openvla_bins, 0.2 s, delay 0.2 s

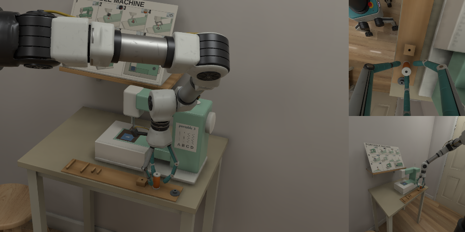R -59 213 1544, -7 88 47, 62 -33 71, 41, tips 0 -27 199, 23 14 199, -23 14 199. Base. Camera 1757, 6 -88 -47

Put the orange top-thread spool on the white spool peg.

128 129 128 128 128 128 60 128 128 128 128 128 128 128 128 128 128 128 128
